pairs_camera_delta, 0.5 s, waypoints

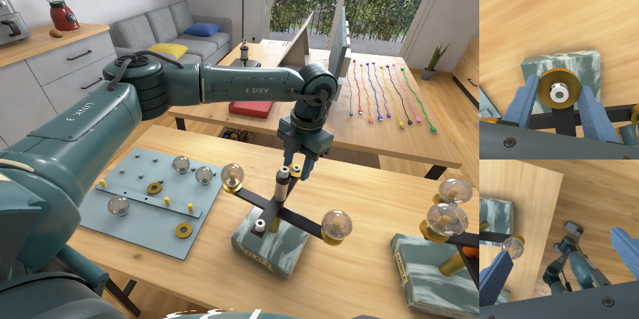R 530 172 123, 0 75 66, 18 65 -74, 110. L 136 21 559, 0 75 67, 60 53 -59, 44. Base. Head 28 42. Camera 581, 0 -74 -67

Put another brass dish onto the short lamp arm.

R: position x=+0 y=+0 z=+0 | L: position x=+0 y=+0 z=+0 rotation rx=+0.0 ry=+0.0 rz=+0.0 grip=+15 | base forward=+0 left=+0 turn_left=+0.0
